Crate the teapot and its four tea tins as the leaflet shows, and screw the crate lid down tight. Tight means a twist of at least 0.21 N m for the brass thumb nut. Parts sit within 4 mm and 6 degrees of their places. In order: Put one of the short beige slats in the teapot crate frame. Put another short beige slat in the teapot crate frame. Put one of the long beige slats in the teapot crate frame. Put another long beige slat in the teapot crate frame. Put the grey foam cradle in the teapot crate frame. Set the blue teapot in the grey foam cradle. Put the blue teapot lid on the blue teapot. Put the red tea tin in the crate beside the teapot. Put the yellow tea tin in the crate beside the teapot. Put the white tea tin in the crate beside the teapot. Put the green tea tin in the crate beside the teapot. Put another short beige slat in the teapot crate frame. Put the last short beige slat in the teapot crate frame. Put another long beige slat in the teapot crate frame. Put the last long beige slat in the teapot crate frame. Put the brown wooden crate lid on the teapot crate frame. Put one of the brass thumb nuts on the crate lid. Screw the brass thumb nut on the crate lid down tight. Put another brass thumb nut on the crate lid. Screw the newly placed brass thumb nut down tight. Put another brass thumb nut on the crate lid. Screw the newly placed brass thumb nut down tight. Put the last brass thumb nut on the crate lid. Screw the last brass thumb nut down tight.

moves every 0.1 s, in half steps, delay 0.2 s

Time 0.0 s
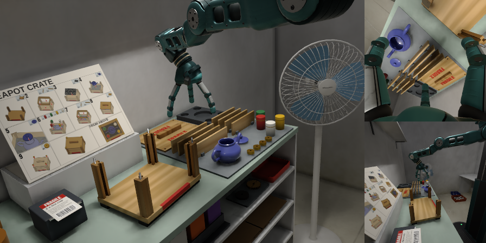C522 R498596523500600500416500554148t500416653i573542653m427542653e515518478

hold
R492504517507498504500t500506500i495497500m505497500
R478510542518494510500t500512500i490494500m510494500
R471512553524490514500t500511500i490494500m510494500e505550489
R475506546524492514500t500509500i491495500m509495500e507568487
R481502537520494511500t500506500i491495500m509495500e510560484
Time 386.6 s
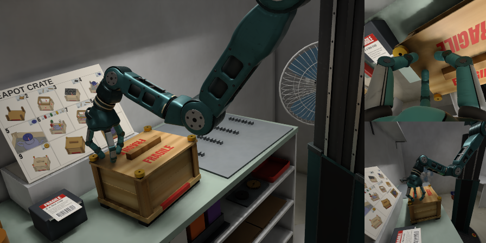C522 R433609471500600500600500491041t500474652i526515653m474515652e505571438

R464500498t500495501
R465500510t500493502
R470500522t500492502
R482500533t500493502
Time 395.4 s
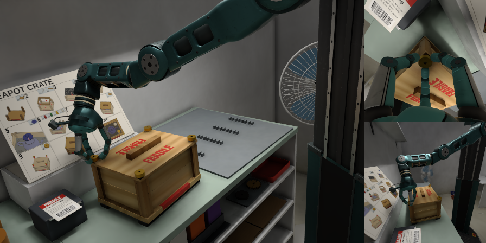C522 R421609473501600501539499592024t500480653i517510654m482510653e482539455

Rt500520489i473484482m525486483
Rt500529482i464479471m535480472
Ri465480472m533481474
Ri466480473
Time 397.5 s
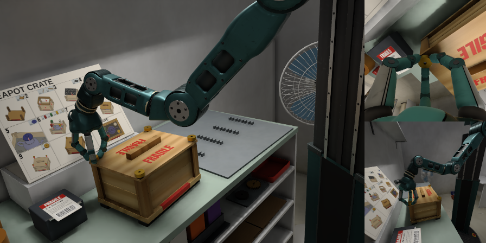C522 R421610473500600500597500474021t500481652i516509652m484509652e496564440

Ri466479473m532481475
Rt500516492i480487488m519488489
Rt500502499i498499499m502499499
Rt500499500i501500500m499500500
Rt500499500i501500500m499500500
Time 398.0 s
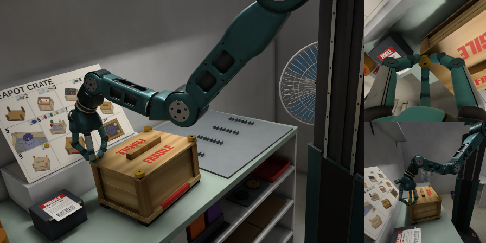C522 R421609473500600500597500474022t500481652i516509653m483510652e496564440

Rt500498499i501500499m499500499
Rt500497499i501501499m499500499
Rt500492500i507504499m495503499
Rt500494501i507504500m494504500
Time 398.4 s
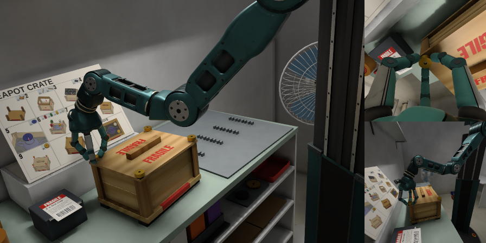C522 R421609473500600500597500474027t500478651i518511653m480511652e496564440

hold
Rt500499501m498501501
hold
hold
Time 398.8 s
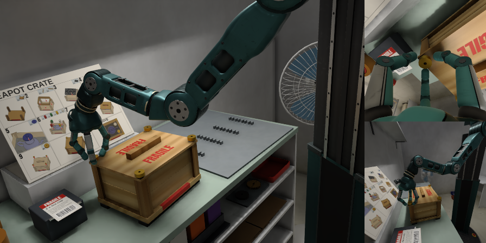C522 R421609473500600500597500474041t500472652i525514652m475515652e496564440

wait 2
R500500500500460500500
R500500500500420498500
R500498502500402500500
R500500502498402500500
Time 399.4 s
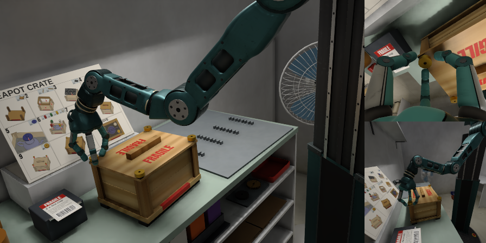C522 R421609473501600501600499501041t500472653i525515652m475514653e495563442

R500500502498402500500
R500498500498402500500
R498498500498414501500
R500498500498428501500
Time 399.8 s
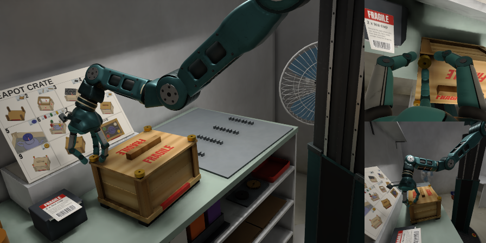C522 R421609473501600501575499567041t500472653i525515652m475514653e490553450

R500500500500438500500
R500498500500460500500
hold
hold
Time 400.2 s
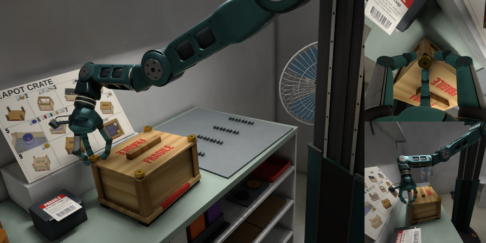C522 R420609473500600500538500592041t500472653i525515652m475514653e482539455

hold
Rt500506500i495497500m505497500
Rt500512500i491495500m510494500
Rt500512500i490494500m511494500
Rt500503500i491495500m505497500
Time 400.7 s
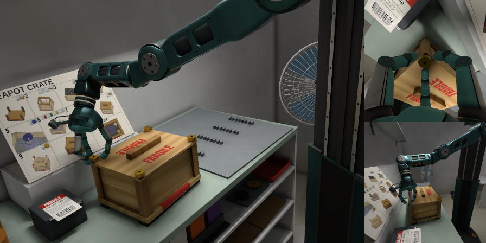C522 R421609473500600500539500592028t500479653i520511653m481511653e482539455

Rt500499499i498499500m501500499
Rt500514493i487493492m516491491
Rt500523489i478487485m525485484
Rt500525488i475486483m527484482
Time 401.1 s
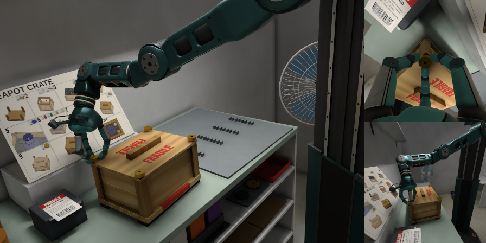C522 R421609473500600500539500592023t500480653i517510652m483510653e482539455

Rt500526486i472484480m529483479
Rt500528484i469482477m532481476
Rt500530482i466480473m534480473
Rm534480473
R500500502500514500500
R500500502500540500500
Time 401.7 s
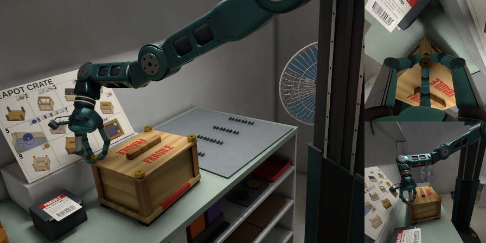C522 R421609473500600500539500592021t500482652i517510652m484509652e482539455

R500498502502560500500
R501500502502574500500
R501500502500580500500
R501500502500584500500
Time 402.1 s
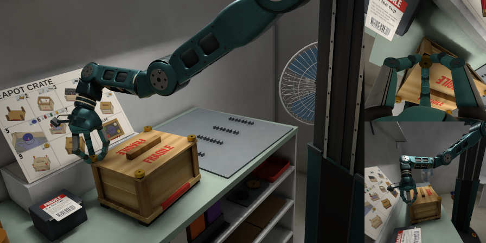C522 R420609473500600501569499572021t500482652i516509652m484509652e489551451

R504498499500580500500i468481475
R505498497500554502500
hold
R503500495502508500500
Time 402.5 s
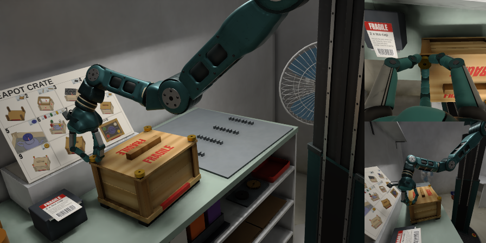C522 R420609474500600500596500529020t500483652i514508651m482511653e494560446

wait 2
Rt500522488i476487483m529482481
Rt500508497i491495496m511493496
Rt500499500i501500500m500500501
Rt500499500m499500500
R503500497t500498499i501500499m499501499
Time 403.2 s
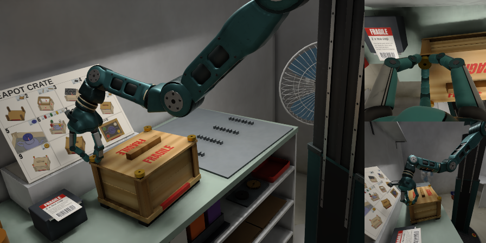C522 R420609474500600501596500529022t500482652i515509652m481511653e494560445

Rt500499499i500500499m498501499
Rt500495499i504502499m495503499
Rt500491500i507504500m495503500
Rt500493500i508505500
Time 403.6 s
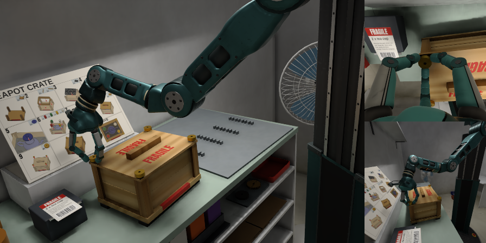C522 R420609473500600501596500527027t500479652i518510652m479512653e494560445

Ri505503501
Ri502501501
hold
Rt500500501
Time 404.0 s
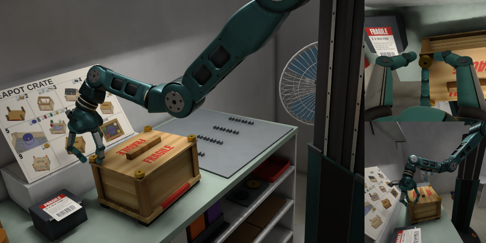C522 R420609473500600501596500527042t500471652i526515653m475514653e494561445

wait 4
Rt500495500i504502500m496503500
Rt500491500i508505500m492505500
hold
hold
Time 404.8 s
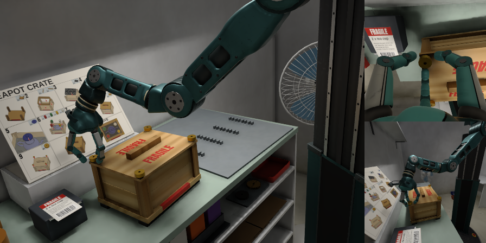C522 R420609473500600501596500527046t500469653i527516653m473515653e494561445

hold
hold
R500492500
R500476500
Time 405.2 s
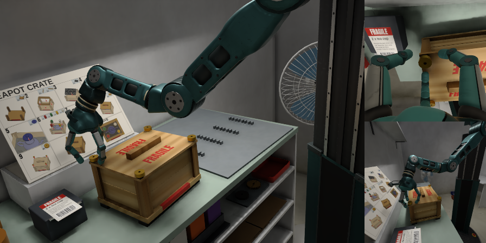C522 R420609473500600501596500527060t500462653i533519653m467519653e494561445

R502458499
R507446496
R519438488
R536432480
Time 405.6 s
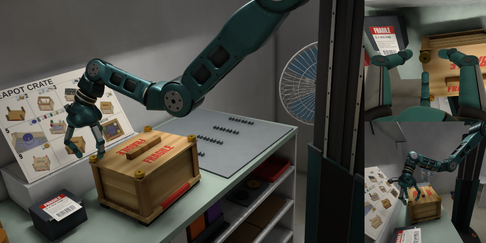C522 R422600473500600501596500527060t500462653i533519653m467519653e494560445

R548432472
R555436468
R550446469499500498500
R538462476
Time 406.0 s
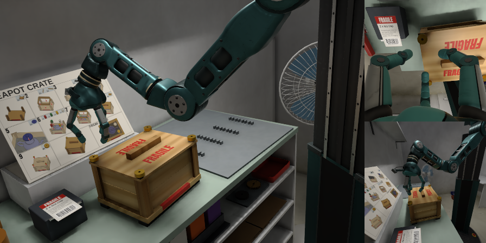C522 R430587468499600501596501527060t500462653i533519653m467519653e497563444

R522478487
R509492496
R502498499
hold
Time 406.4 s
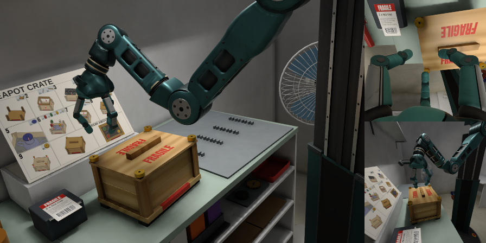C522 R436582464500600501596500527060t500462653i533519653m467519653e498565443

hold
hold
hold
hold
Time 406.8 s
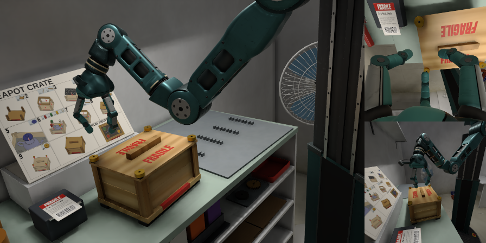C522 R436582464500600500596500527060t500462653i533519653m467519653e498564443

hold
hold
hold
hold
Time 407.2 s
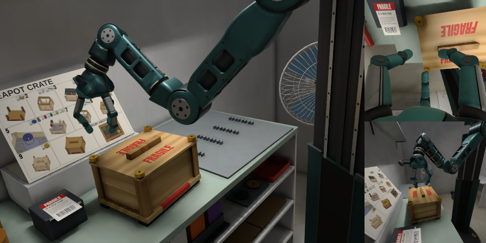C522 R436582464500600500596500527060t500462653i533519653m467519653e498564443

done
